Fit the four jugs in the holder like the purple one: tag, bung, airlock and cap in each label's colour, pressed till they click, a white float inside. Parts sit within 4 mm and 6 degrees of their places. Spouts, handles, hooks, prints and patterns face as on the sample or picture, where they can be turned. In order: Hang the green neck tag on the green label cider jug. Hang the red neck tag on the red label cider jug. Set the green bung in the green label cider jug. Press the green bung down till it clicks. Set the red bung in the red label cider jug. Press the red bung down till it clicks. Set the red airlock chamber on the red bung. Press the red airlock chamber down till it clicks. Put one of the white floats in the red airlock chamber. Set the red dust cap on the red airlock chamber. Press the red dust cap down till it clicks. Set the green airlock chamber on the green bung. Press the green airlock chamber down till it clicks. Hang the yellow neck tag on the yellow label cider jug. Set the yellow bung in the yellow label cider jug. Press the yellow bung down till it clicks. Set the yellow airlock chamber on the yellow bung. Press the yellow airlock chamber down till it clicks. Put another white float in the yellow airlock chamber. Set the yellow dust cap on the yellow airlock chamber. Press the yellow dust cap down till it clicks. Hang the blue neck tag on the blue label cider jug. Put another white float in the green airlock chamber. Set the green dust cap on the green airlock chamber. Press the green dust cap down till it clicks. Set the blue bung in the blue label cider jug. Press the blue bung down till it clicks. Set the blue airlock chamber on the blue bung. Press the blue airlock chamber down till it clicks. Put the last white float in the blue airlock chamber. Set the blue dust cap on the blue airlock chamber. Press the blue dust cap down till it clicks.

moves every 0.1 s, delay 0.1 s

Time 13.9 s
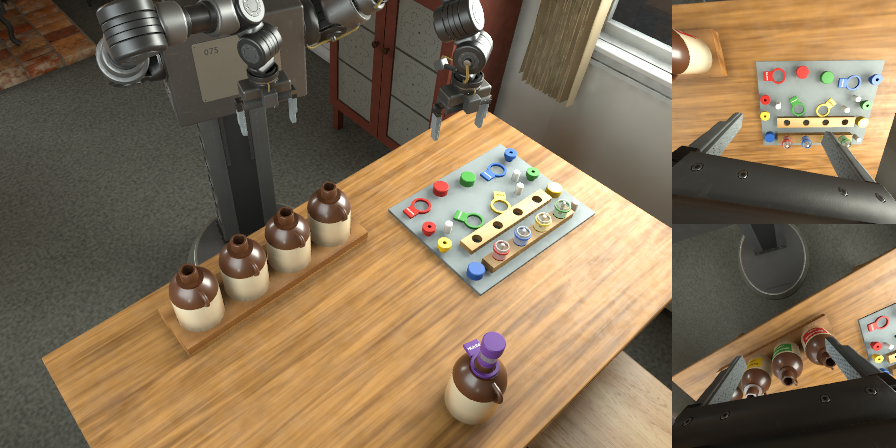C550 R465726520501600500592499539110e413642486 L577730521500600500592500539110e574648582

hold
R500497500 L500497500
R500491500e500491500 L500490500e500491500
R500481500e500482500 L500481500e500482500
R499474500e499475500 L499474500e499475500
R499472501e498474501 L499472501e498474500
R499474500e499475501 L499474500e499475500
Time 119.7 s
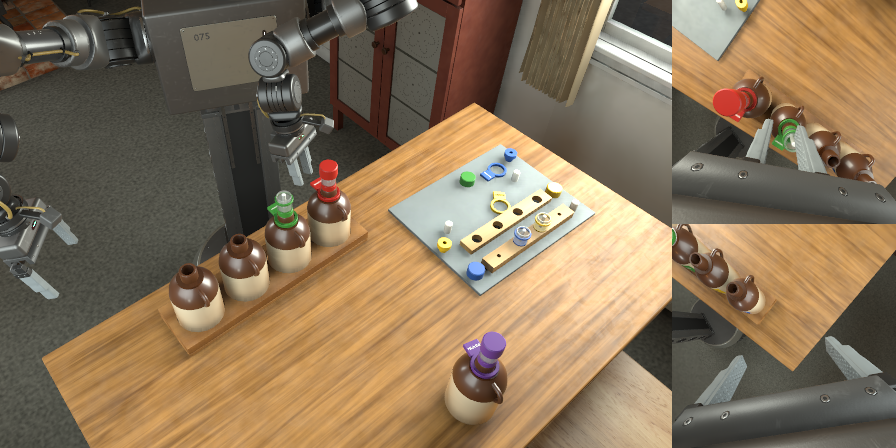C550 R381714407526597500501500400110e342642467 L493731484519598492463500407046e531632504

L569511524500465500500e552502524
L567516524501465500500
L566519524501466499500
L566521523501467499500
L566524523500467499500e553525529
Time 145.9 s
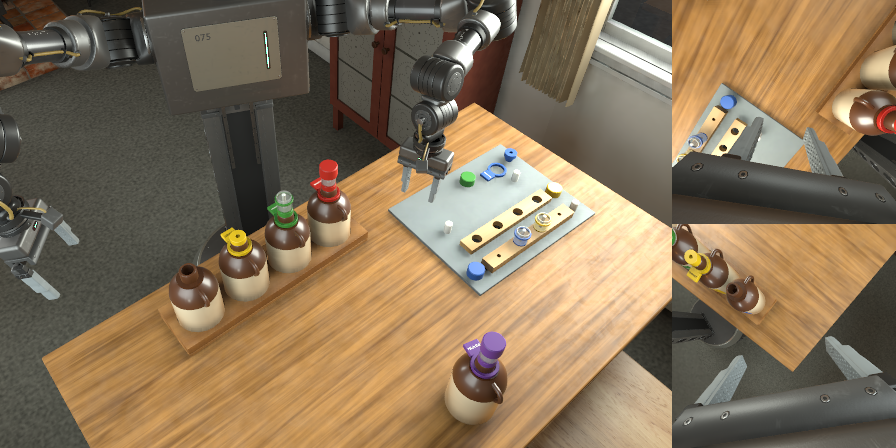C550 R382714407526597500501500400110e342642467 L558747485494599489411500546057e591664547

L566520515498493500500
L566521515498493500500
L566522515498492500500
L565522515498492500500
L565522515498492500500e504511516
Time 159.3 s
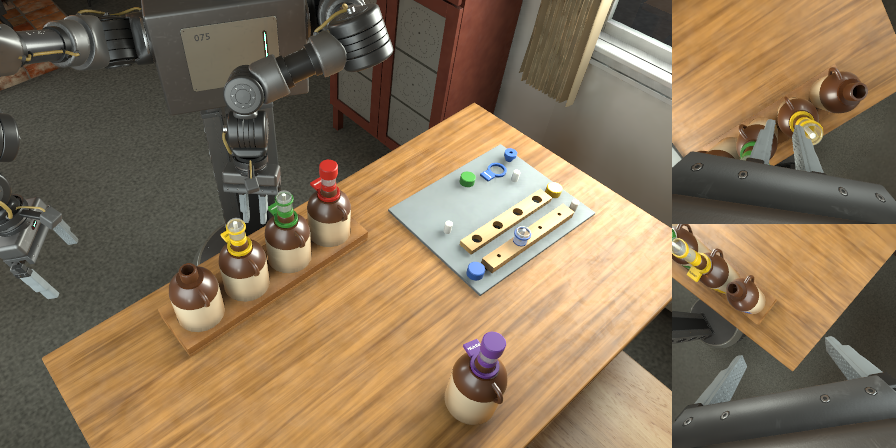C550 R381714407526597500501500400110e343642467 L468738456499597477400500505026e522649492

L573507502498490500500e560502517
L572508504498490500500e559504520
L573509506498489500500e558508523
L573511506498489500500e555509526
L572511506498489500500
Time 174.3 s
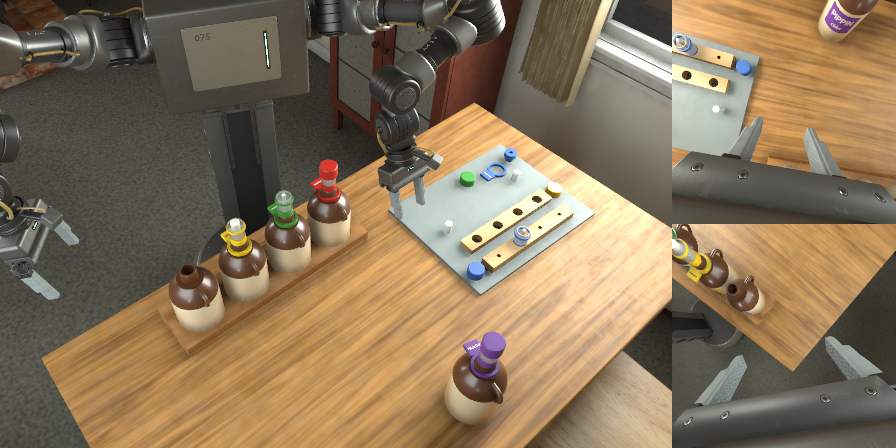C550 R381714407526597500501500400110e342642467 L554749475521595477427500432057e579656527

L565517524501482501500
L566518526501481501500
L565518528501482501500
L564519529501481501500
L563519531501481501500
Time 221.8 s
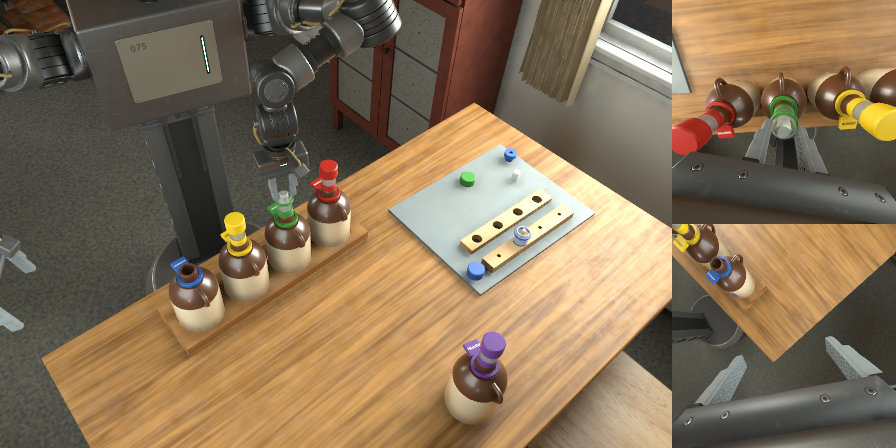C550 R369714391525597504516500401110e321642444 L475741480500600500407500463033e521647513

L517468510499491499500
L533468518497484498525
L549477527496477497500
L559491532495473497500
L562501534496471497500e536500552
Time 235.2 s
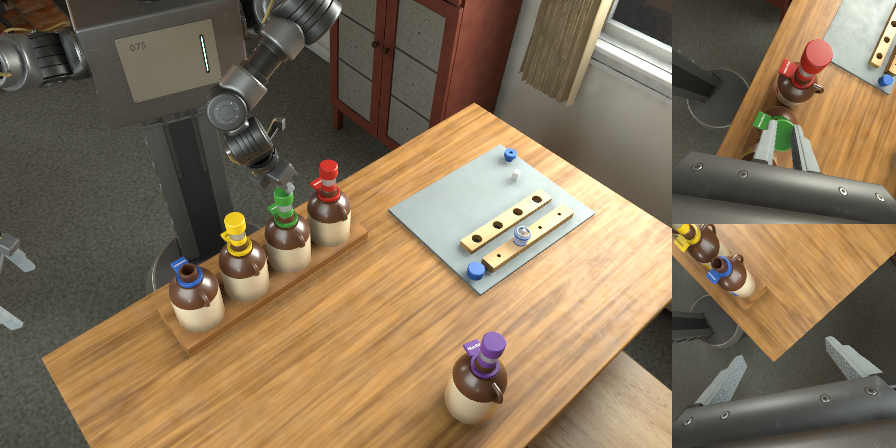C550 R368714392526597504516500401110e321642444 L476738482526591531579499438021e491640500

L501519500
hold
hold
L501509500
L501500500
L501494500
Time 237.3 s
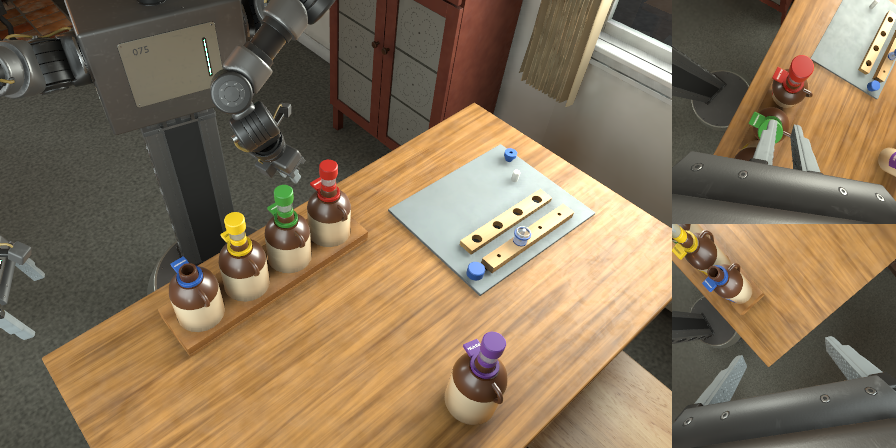C550 R383713381526596505522499402110e333642431 L485728478524591533582499443021e498632500

B546501532
B535501525
B517500512
R492495508
R491495510
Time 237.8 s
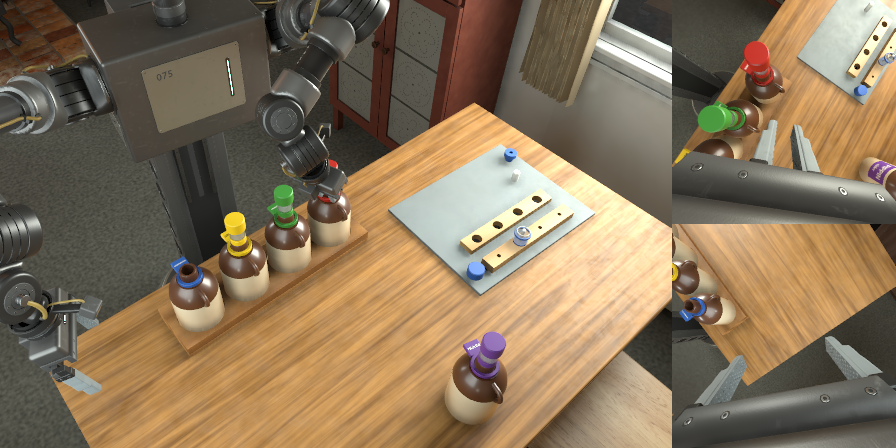C550 R406715364524597508529501404110e348641414 L500730468520591536586501449021e509631495

hold
hold
hold
R507508491
hold
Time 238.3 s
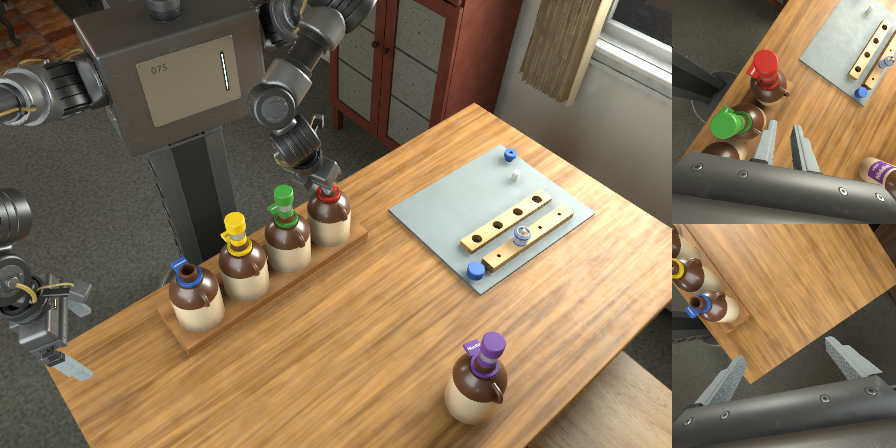C550 R404715366524597508529500404110e349642413 L499729470521591535586500449021e508632494

hold
hold
hold
L508501503500500500530
L517503505
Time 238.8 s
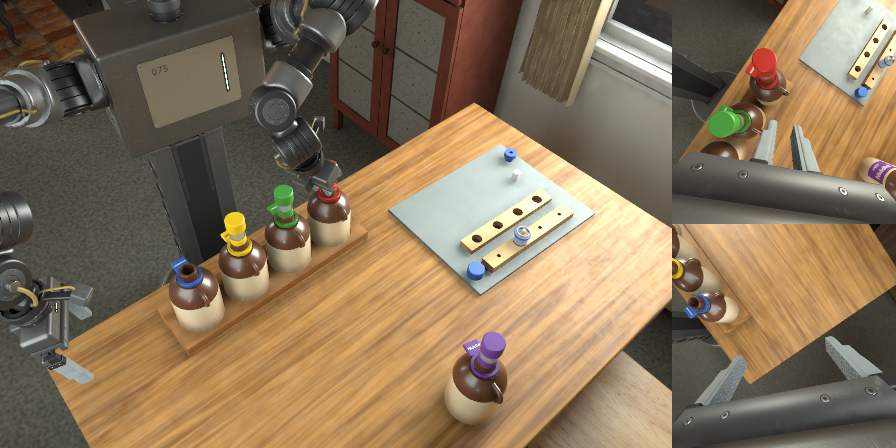C550 R403714367525597507528500404110e349642413 L499729471521591535586500449021e509632495

L532506514
L543509524500501500500
L553514532e540504524
L558517534500502500500e541505527
L559519533e541507529
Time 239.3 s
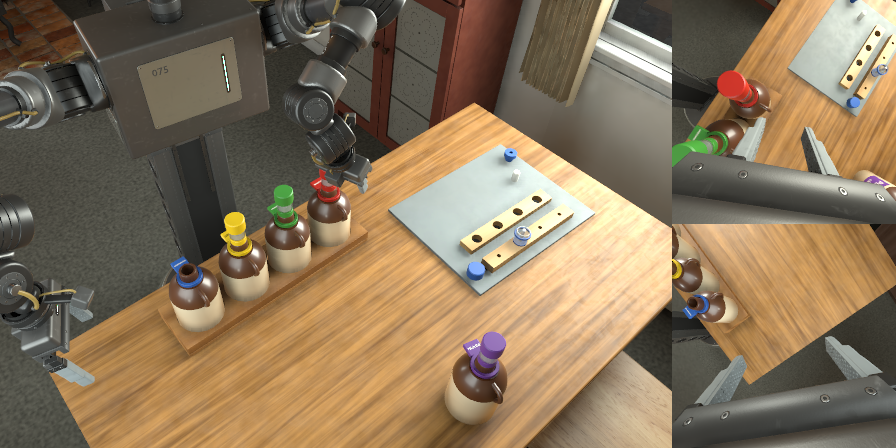C550 R403714367525597507529500404110e349642413 L519734482521591535585500448051e525633504

L558520533500502500500e540510530
L556520534
L556520536500502500500e543520536
L557520537e542523538
L558522538e537522538
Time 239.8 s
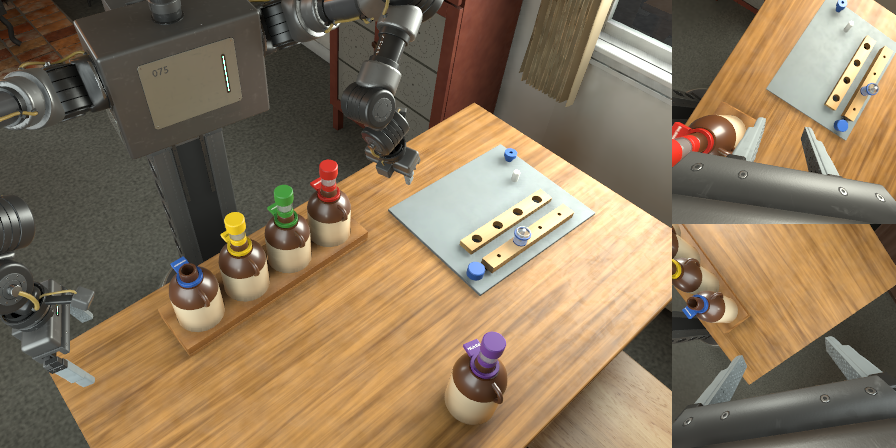C550 R403714366525597507528500404110e349642413 L546744499521592534584501445051e545641520

L556522537500501499500e531520537
L555522537500502499500e531524541
L554522538e531529545
L554523540500502499500e528531546
L553523540e523530544
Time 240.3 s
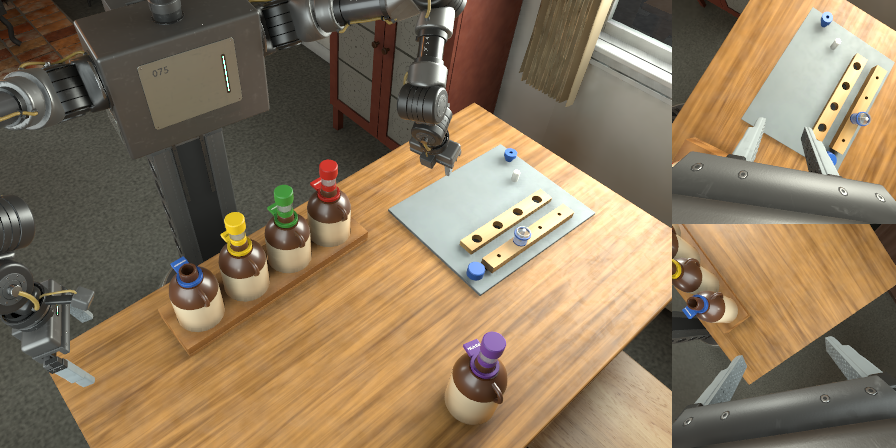C550 R403714366525597507529500404110e349642413 L573755517522592534583500444051e559653540

L553524541500502500500e519529544
L551523541e515528542
L550524541500502499500e513532542
L550524542e511538542
L550525543e508539539
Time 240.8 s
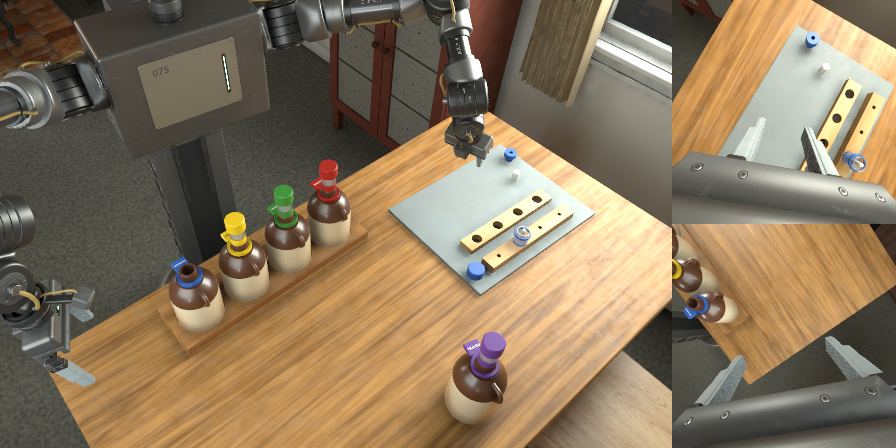C550 R403714366525597507528500404110e349642413 L597766537523591533581501441051e567668561

L549525544499501499500e505537535
L549525544499502499500e502533531
L548526545e501531524
Re500501500 L546526544500502499500e499532517
L545527544500502499500e499530508
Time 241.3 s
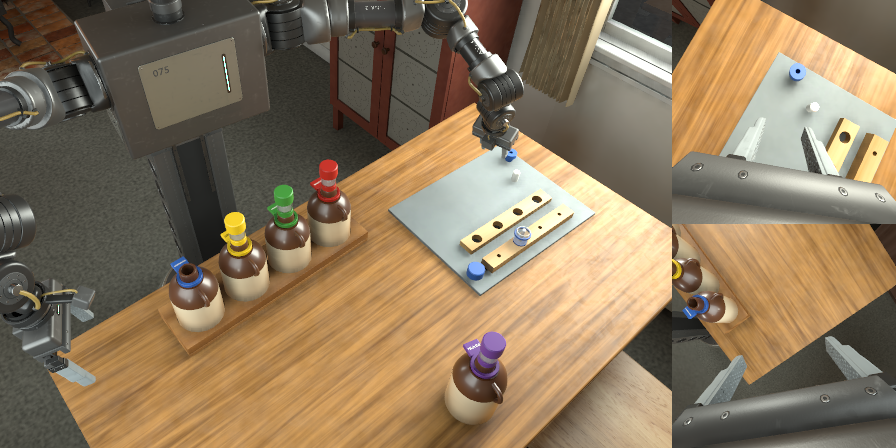C550 R403714366525597507529500404110e349642413 L620779559524591533580501440051e568684574

L542527543e499530501
L537525538499502499500
L529522530
L520517519
L512512509
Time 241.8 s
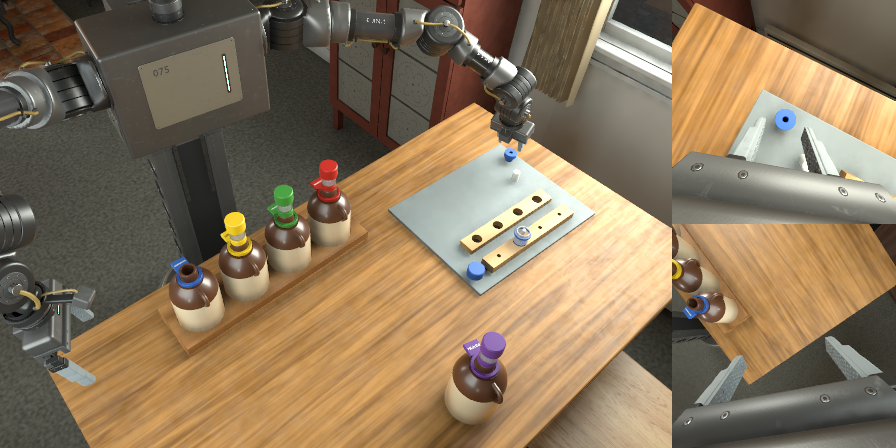C550 R404714367525597507529500404110e349642413 L635790577525591533579501438051e567697572

L505506502
hold
hold
L500500499
hold
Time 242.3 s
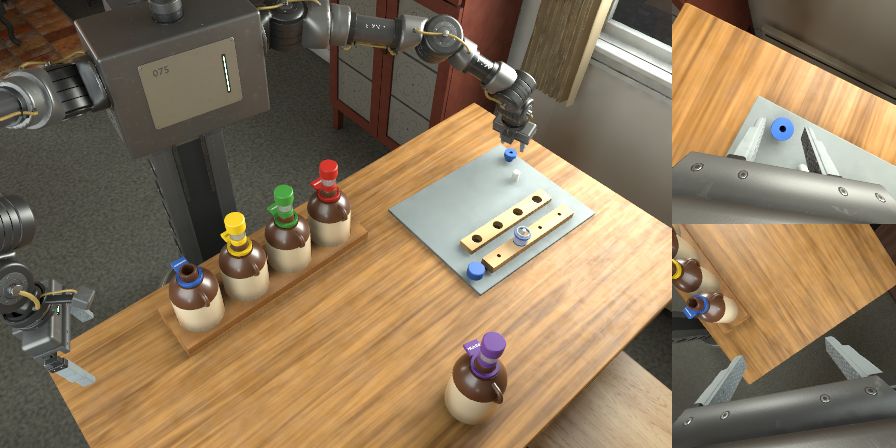C550 R403714366525597507529500404110e349642413 L637792578525591532579500438051e567699570

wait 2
L500508500
L499515499
L499519499
L499517499
L500512500
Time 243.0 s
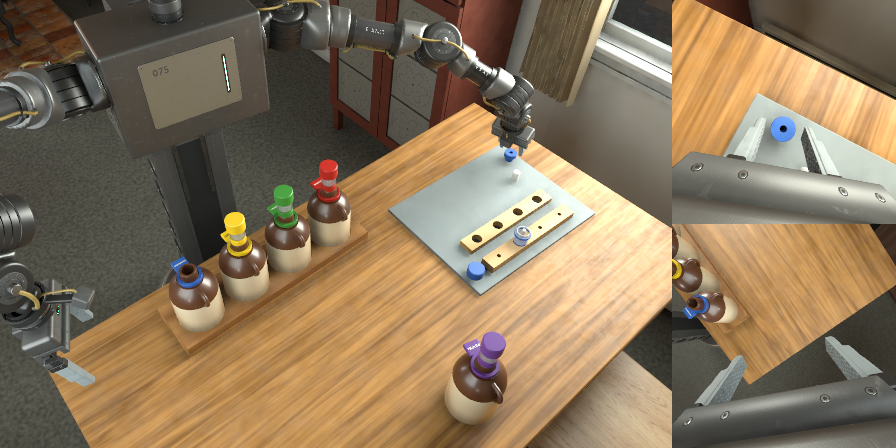C550 R403714366525597507529500404110e349642413 L636797577525591532579500438051e566704567

L500507501
hold
hold
L500500500
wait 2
L500500500500500500479
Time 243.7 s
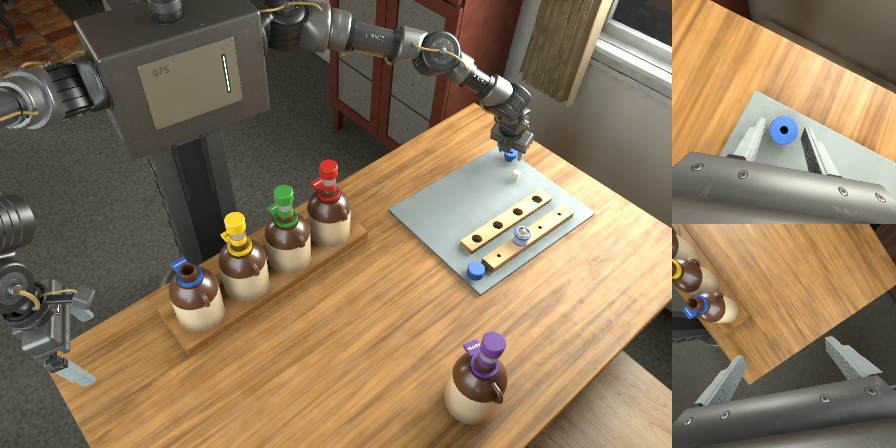C550 R403714366525597507529500404110e349642413 L637800578525591532579500438051e566706566

hold
hold
hold
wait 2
L498496499500501500495
L496489496500502500500
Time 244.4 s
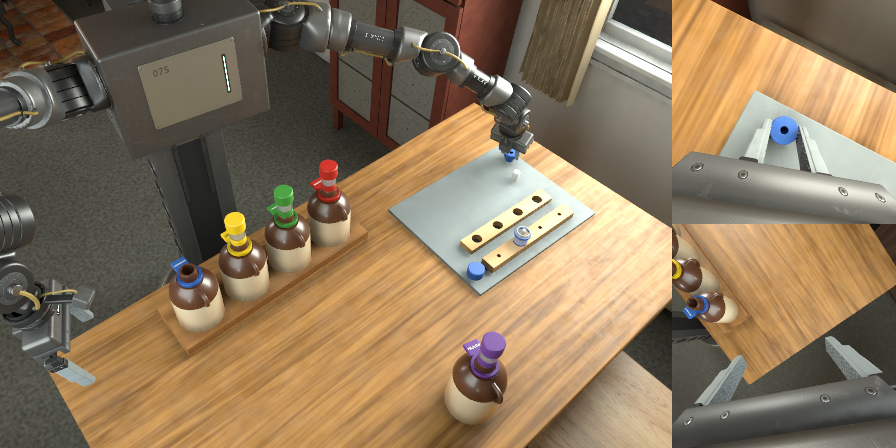C550 R403714366525597507529500404110e349642413 L637800577525591532579500438034e566706566

L490481487500506500500
L481473473500512500500
L471468460500518501500
L464466451500522501500
L460468449500524501500
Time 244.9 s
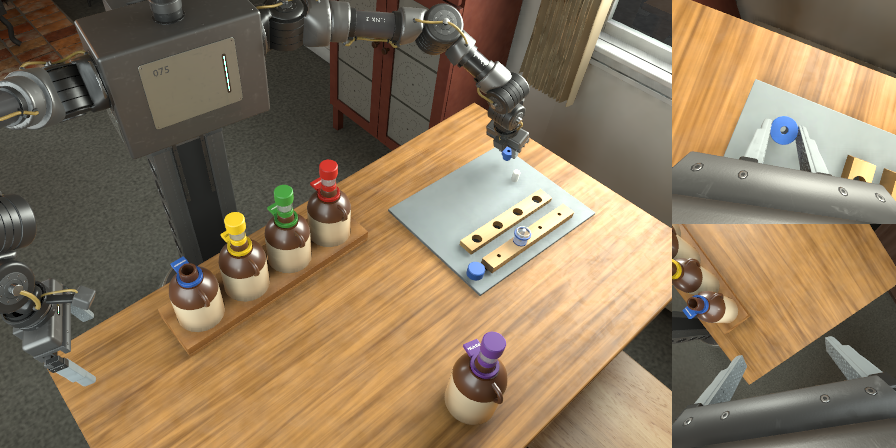C550 R404714367525597507529500404110e349642413 L628789566530591527566500425034e567691580

L458470447500524500500
L457471448500524500500
L455472448500525501500
L453472449500525501500
L452473449500525501500
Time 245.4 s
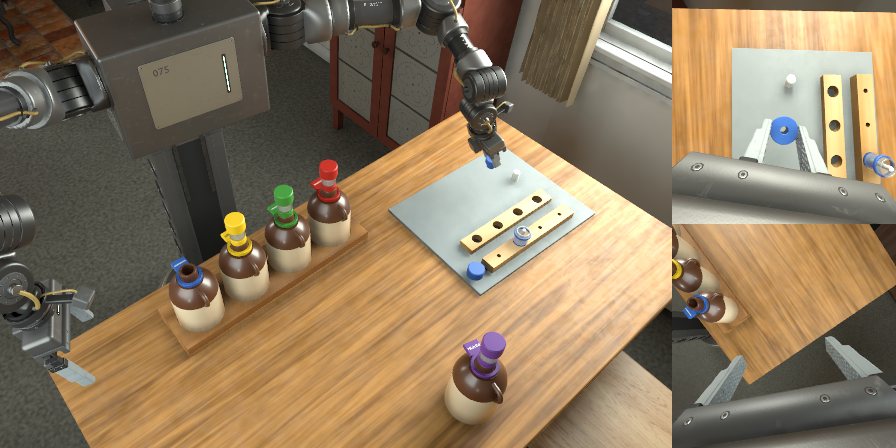C550 R404714366525597507529500404110e349642413 L608775542539591513531500405034e566685585

L451474450500525501500e503488483
L450475450500525501500e503481477
L448476451500526501500e503476470
L446477453501525501500e502472465
L445477454501525501500e500472461
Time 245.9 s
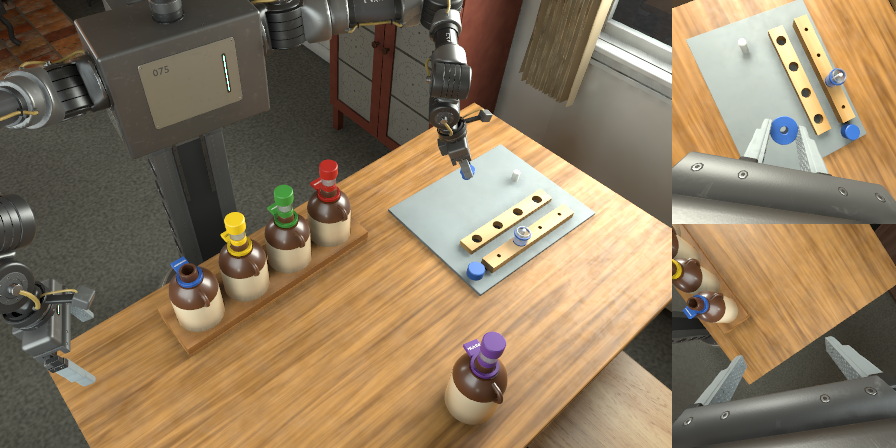C550 R404714366525597507529500404110e349642413 L585762518541591496490500400034e568676574

L445477455500525500500e497469457
L443478456500526501500e494469456
L442478457500525501500
L441479458501525501500
L440480459500525501500e485473451
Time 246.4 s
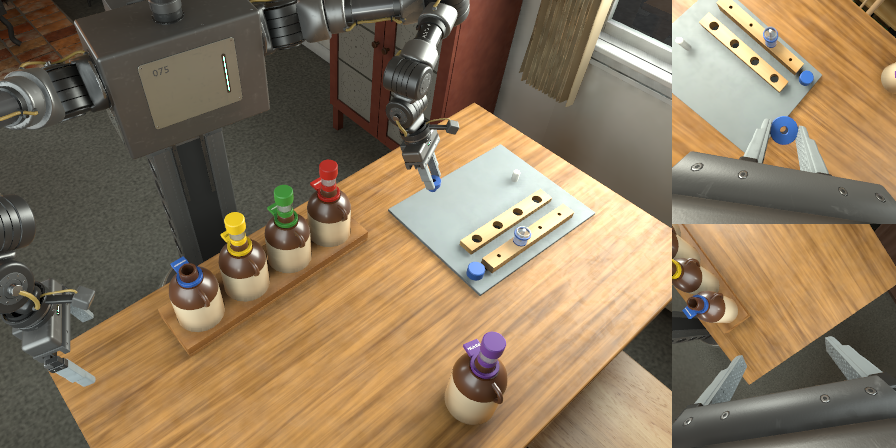C550 R403714366525597507529500404110e349642413 L559751497536591480451500413034e565663553

L439480460500526500500e480468450
L439480462500525500500e478469453
L437481463500525500500e476475454
L437482464500525501500e475480457
L436484465500525501500e473482458
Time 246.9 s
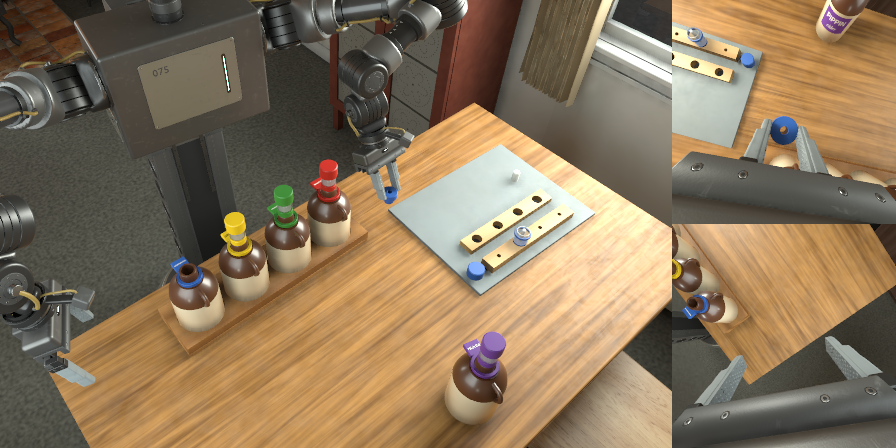C550 R403714366525597507529500404110e349642413 L529742478525591467420501441034e554649530

L436484467500525501500e471484460
L434485468500525500500e469487460
L433485468500525500500e467489461
L433488470500525500500e468496462
L432489471500525501500
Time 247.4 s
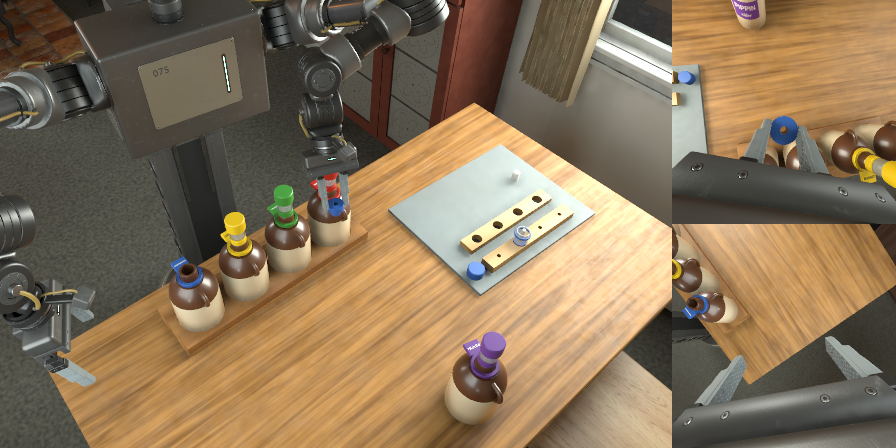C550 R403714366525597507529500404110e349642413 L498734462510591461402501478034e539643510

L431491473500525501500
L430492474500525501500
L430495476499524501500
L429497477499524500500
L430501478499524500500e457505470
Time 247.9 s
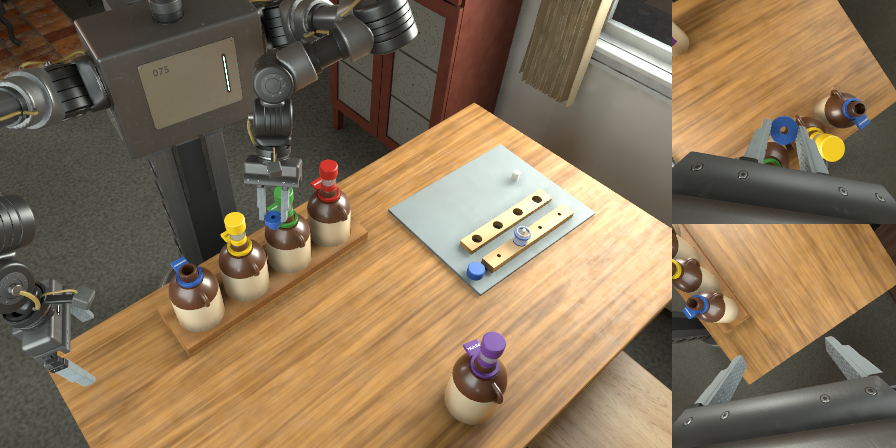C550 R403714366525597507529500404110e349642413 L465731449493592460402500519034e521645493

L430505479500524500500
L432513481500523501500
L434521483500522501500
L446529486500518501500
L461535490499513500500
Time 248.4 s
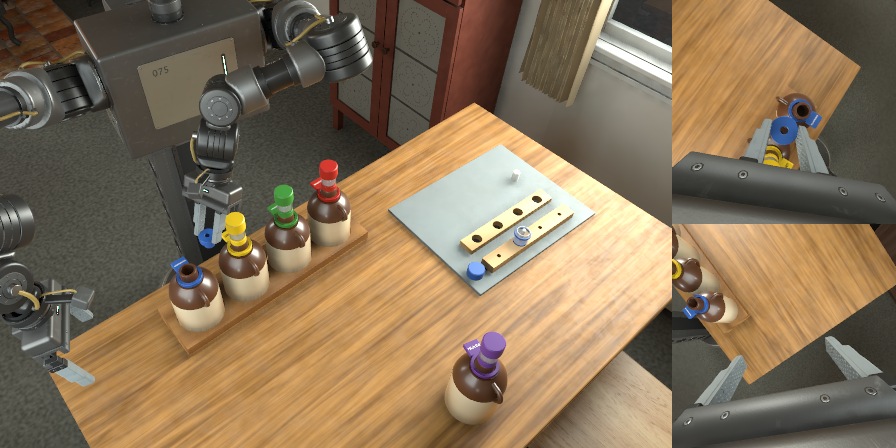C550 R403714366525597507529500404110e349642413 L432736440478592467416500555034e500653480

L478534494499507500500
L491526498
L499515500
L501507501
hold
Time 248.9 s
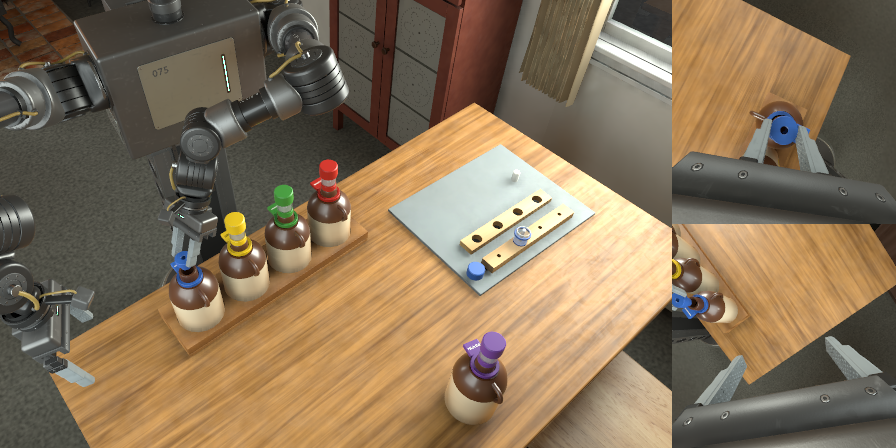C550 R403714366525597507529500404110e349642413 L424749438475591468421500562034e495662476

hold
hold
hold
L501499500
hold
L501499500
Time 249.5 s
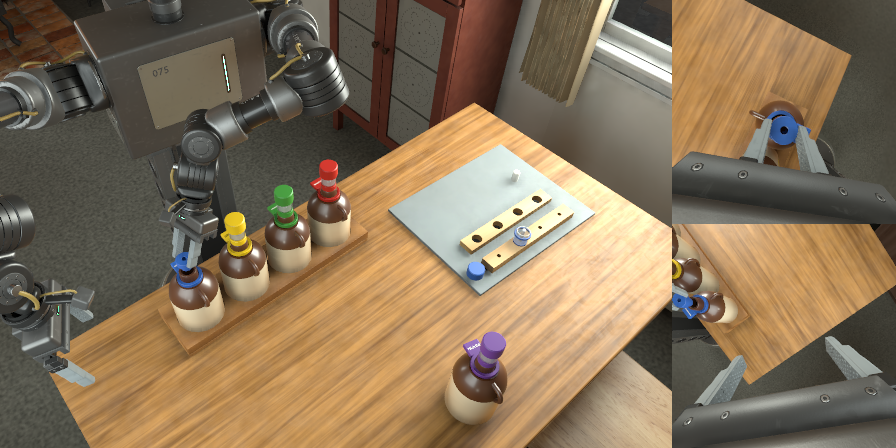C550 R403714366525597507529500404110e349642413 L424749438475591468421500562034e496662476

hold
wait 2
L500501500
L500503500500501501500
L500505500
L500506500
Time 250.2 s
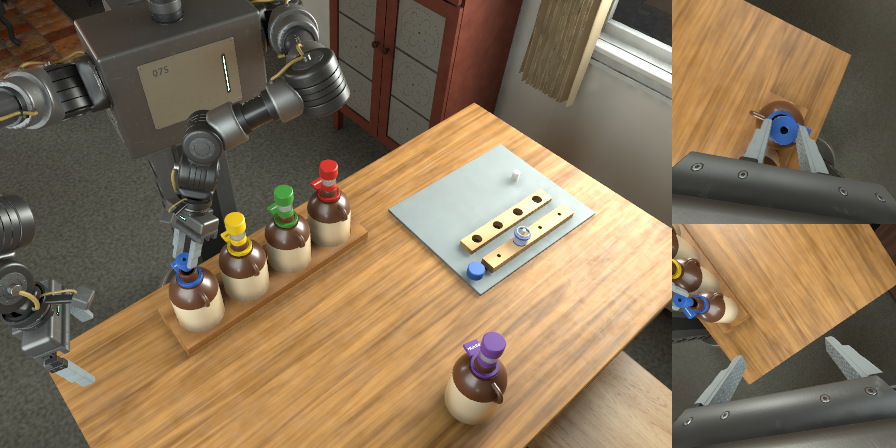C550 R403714366525597507529500404110e349642413 L424750438474591468422500562034e496663475

L500506501
L500507501
L500506501
L500506500e497501499
L500506500
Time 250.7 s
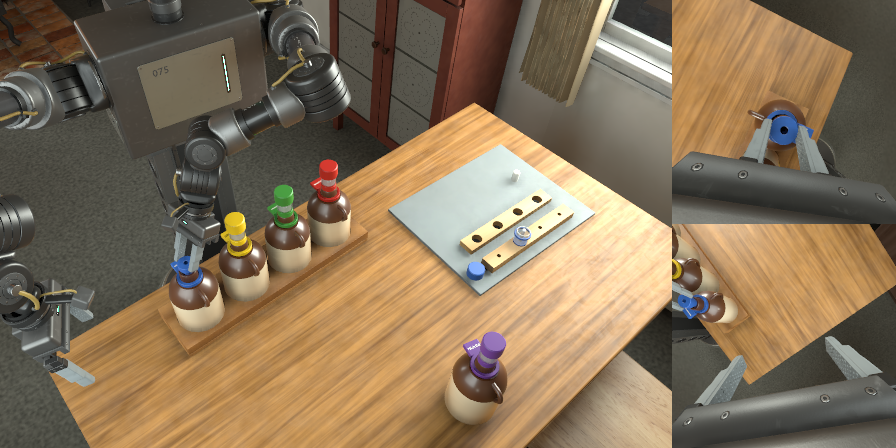C550 R403714366525597507529500404110e349642413 L424753438474591468422500562034e496665475

L500506500
L501505500
L500503500
hold
hold
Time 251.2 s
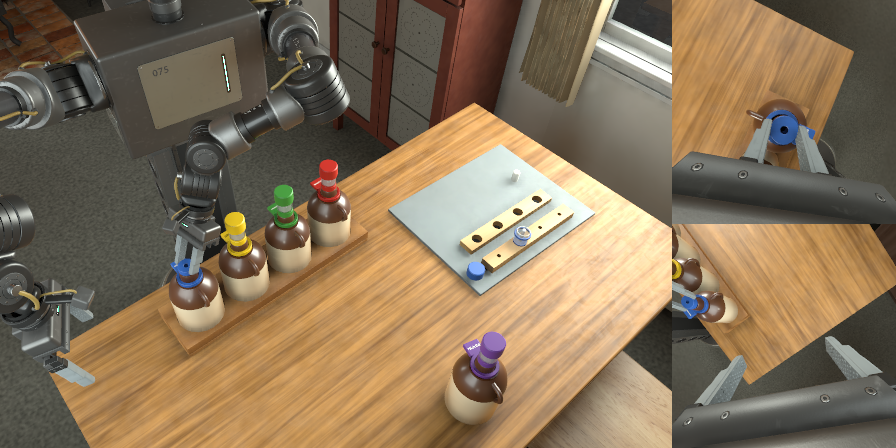C550 R403714366525597507529500404110e349642413 L424755438474591468422500562034e496666475

hold
L501500500500500500512
hold
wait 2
L499499501
L499494501
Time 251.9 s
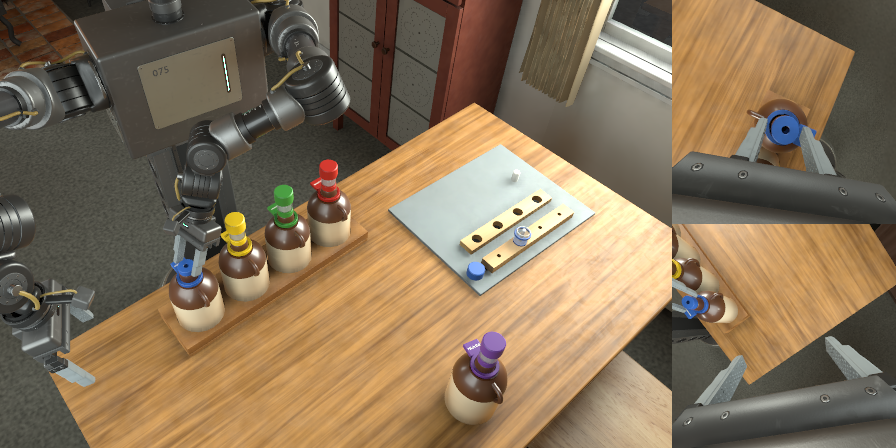C550 R403714366525597507529500404110e349642413 L424755438474591468422500562046e496666475

L499490500
L498489497
L497493494
hold
L499499498
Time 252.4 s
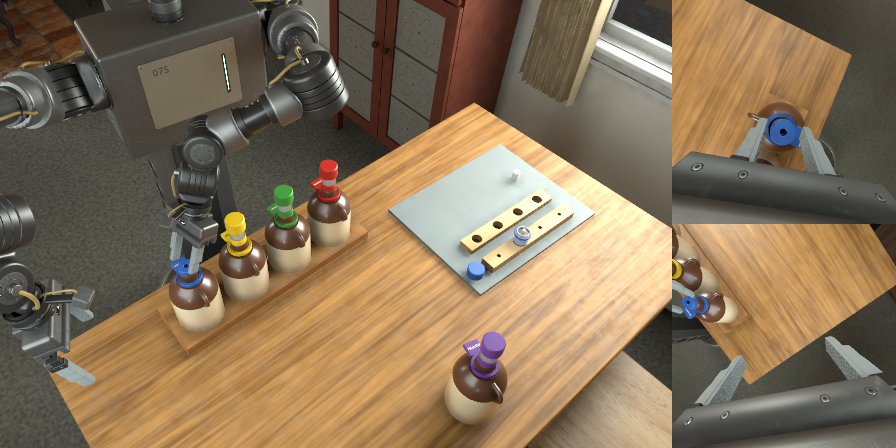C550 R403714366525597507529500404110e349642413 L423751436474591468422500562046e495663475

hold
L500499500500499500471
hold
hold
hold
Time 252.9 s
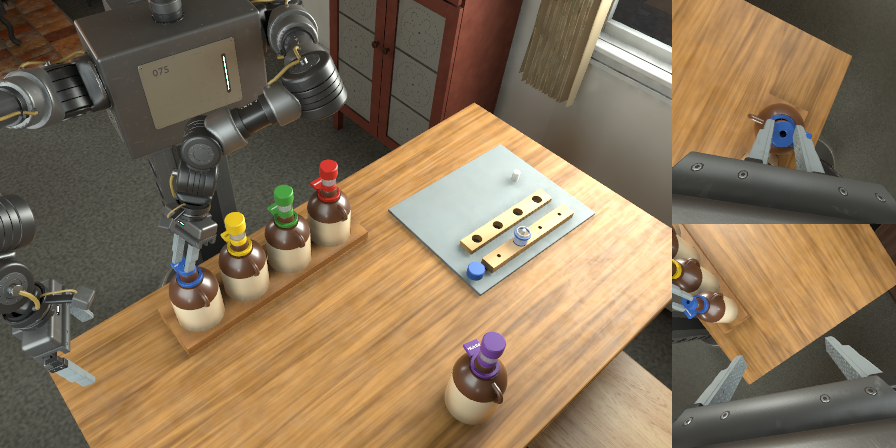C550 R403714366525597507529500404110e349642413 L423751436475591468421500562017e494663475

L500501500
L500503501
L500507501
L500511501
L500513500
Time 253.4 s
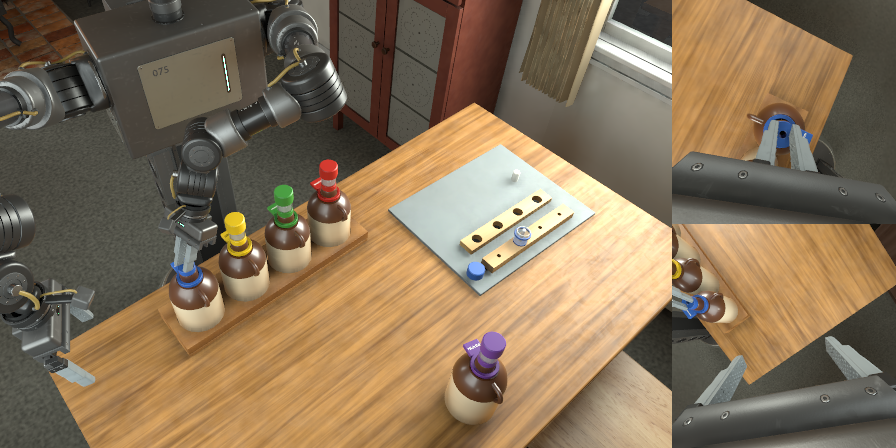C550 R403714367525597507529500404110e349642413 L423753436474591468421500562017e494664475

L501516500
L501519500
L501520500501501499500
L501521500
L501522500
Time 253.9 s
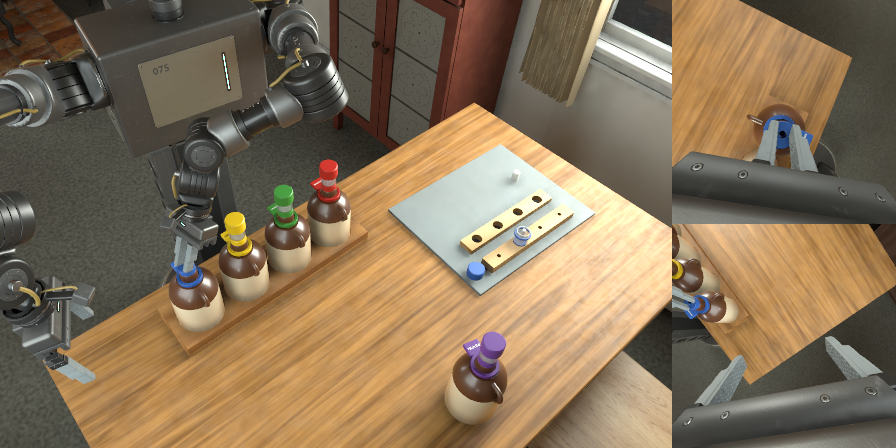C550 R403714367525597507529500404110e349642413 L423753436473590466421500562017e495665475

hold
hold
L501510500
L501499500
L502491500
L507482500501499499500
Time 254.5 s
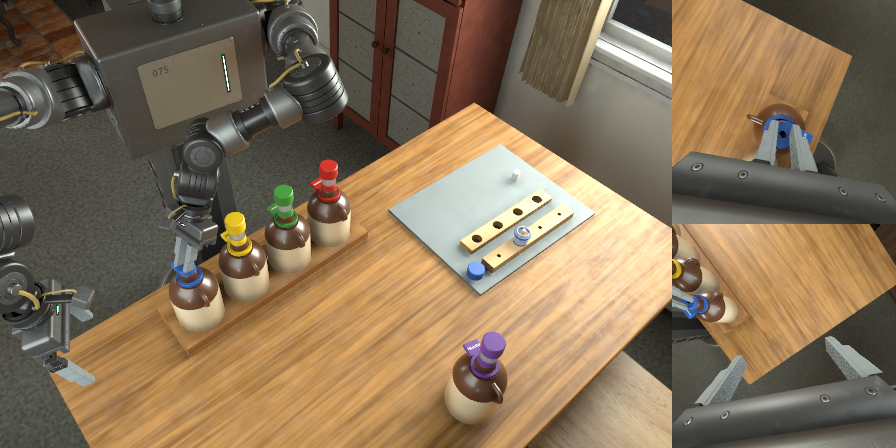C550 R403715366525597508528500404110e349642413 L423752436474591468422500562017e495664475

L523473503500497500500
L541470506500494500540
L559475506500492500500
L567485507500491500500e553484527
L573493508501490500500
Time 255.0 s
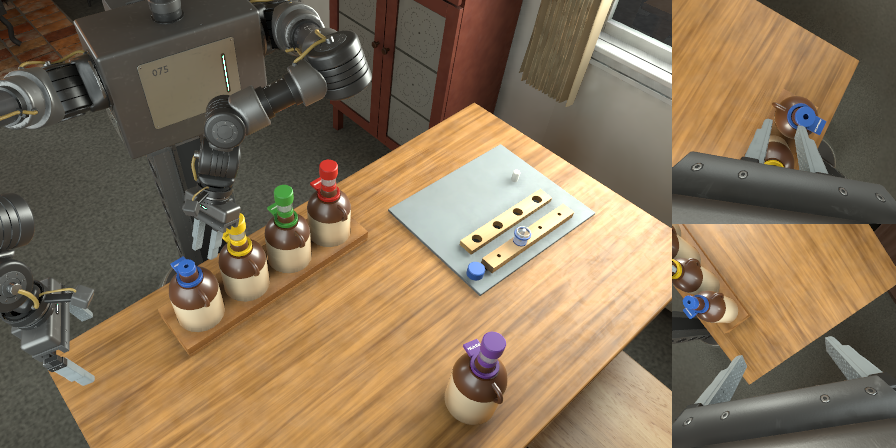C550 R403714366525597507529500404110e349642413 L443741438478591465416500554047e512655483

L573498509501490500500
L572501511500490500500
L573504512500490500500
L572505512500490500500e547504540
L573507512500490499500
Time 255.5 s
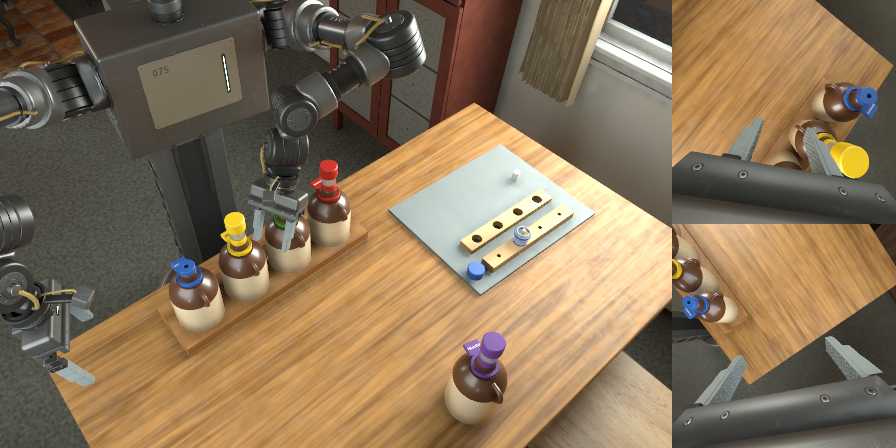C550 R403714366525597507529500404110e349642413 L478741443483591462408499539057e537656501

L571508513500490499500
L571510514500490500500
L571510515500489500500
L571512516501490500500e530511546
L571512517501490499500
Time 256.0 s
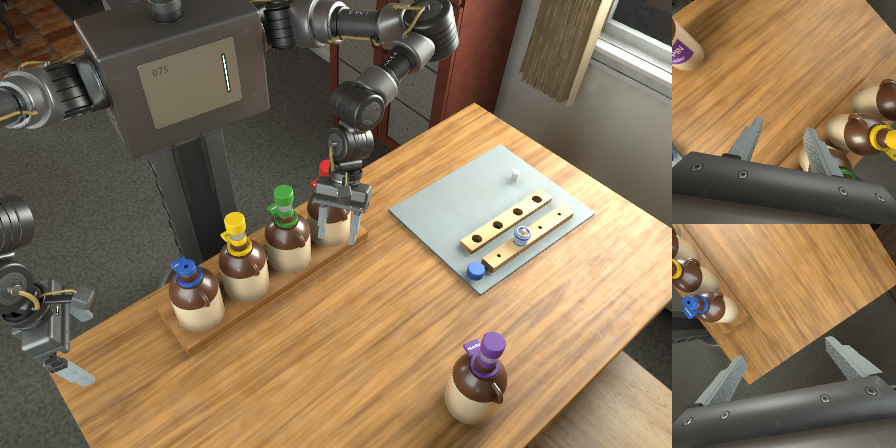C550 R404714366525597507529500404110e349642413 L512745450490591460403499523057e555662523

L570513518500490499500
L569514519500489500500
L569514519500489500500
L569514520500489500500e513513538
L569516521500490499500e510511534
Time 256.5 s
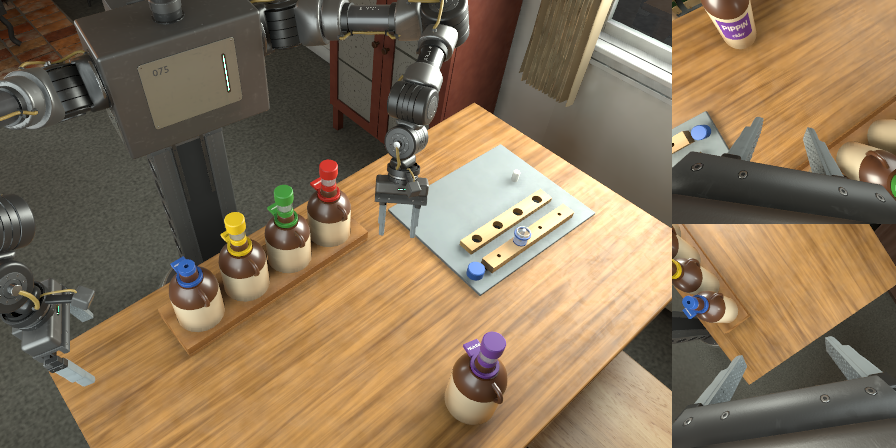C550 R403714366525597507529500404110e349642413 L545752459497591459400499506057e564669543

L567517522500490499500e508511531
L568517523500490499500e506512526
L567517523500490500500
L567518524500490500500
L566519525500489500500
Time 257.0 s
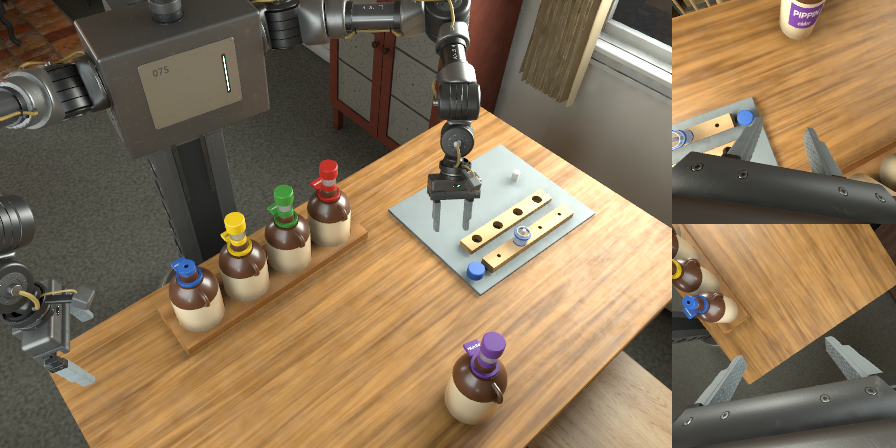C550 R403714366525597507529500404110e349642413 L577760470503591460401499490057e567674556

L565520526500489499500
L565521527500489499500
L564522527500490499500
L563523528500490500500e500515494
L560524527500491500500e500516487
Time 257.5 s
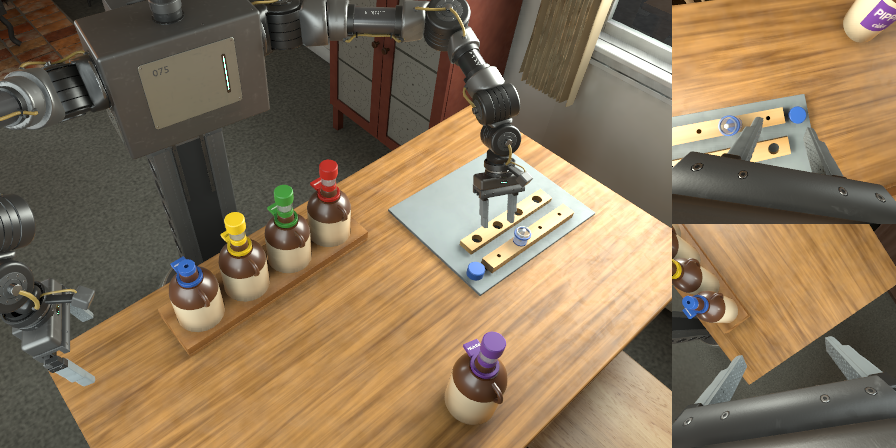C550 R403714366525597507529500404110e349642413 L608771483510591461404499473057e568682558

L551523523500492499500
L541523519500493499500
L526519512500495499500
L515514507
L506507502
